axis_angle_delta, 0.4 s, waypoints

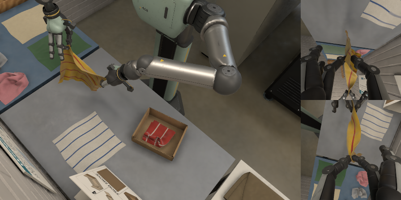R 502 -189 379, -1 24 -97, 96 27 5, 0, tips 0 -6 145, 23 78 145, 0 9 148, -23 87 141. L 481 -6 263, 12 -63 -77, 99 13 5, 0, tips 0 8 146, 23 -77 145, 0 -9 148, -23 -77 145. Base. Camera 903 499 1202, -44 -26 -86, -62 78 8

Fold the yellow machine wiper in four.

right position: 0.1 -0.1 -2.2; rotation: 0.85 0.20 -0.48 9.9; thumb: 0.0 1.7 -0.9; index: 0.0 0.1 0.0; middle: 0.0 -2.9 -1.5; ring: 0.0 0.2 -0.1
left position: 0.7 1.7 1.7; rotation: 0.97 0.15 -0.18 10.9; thumb: 0.0 -1.9 -1.0; index: 0.0 0.0 0.0; middle: 0.0 2.8 -1.6; ring: 0.0 0.0 0.0
base: 0.0 0.0 0.0
